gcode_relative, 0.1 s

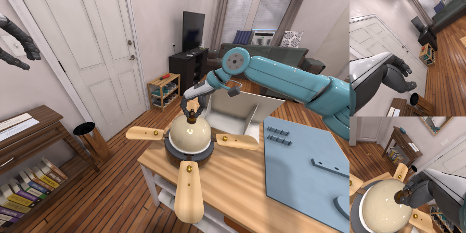R 538 -69 262, -1 0 -100, 27 96 -1, 17, tips 15 31 124, 22 62 125, 4 64 125. L 507 388 467, 34 1 -94, -94 -5 -34, 26, tips 15 -26 124, 21 -68 125, 5 -68 125. Base. Head 0 39. Camera 173 0 543, 78 0 -63, 0 -100 0

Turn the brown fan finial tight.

T1 G91 G1 X0.0 Y0.0 Z0.0 A-0.1 B0.0 C-10.3 S1.6
T2 G91 G1 X0.0 Y0.0 Z0.0 A0.0 B0.0 C0.0 S26.2
